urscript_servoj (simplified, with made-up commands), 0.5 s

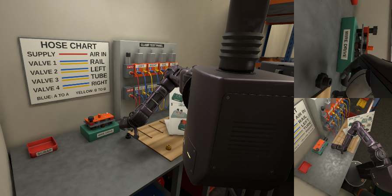R joints 86 87 -134 120 3 -73 69, 335 -487 51, -13 -68 -72, 98 -18 0, 17, tips 13 19 104, 13 60 106, 5 36 62, -8 34 56, -18 33 50. Torso joints 727. Base. Camera 203 325 497, 4 -95 -30, -100 -5 4
servoj([1.5080, 1.5253, -2.3398, 2.0931, 0.0457, -1.2706, 1.2021])
rq_move(203)
set_thumb([0.013, 0.019, 0.104])
set_index([0.013, 0.060, 0.106])
set_middle([0.005, 0.036, 0.062])
set_ring([-0.008, 0.034, 0.056])
set_little([-0.018, 0.033, 0.050])
set_torso([0.727])
set_base([0.000, 0.000, 0.0000])

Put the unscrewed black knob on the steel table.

servoj([1.4713, 1.4859, -2.3552, 2.0533, 0.0258, -1.2582, 1.2617])
rq_move(202)
set_thumb([0.013, 0.019, 0.105])
set_middle([0.005, 0.037, 0.062])
set_ring([-0.008, 0.034, 0.055])
set_base([0.000, 0.000, 0.0002])
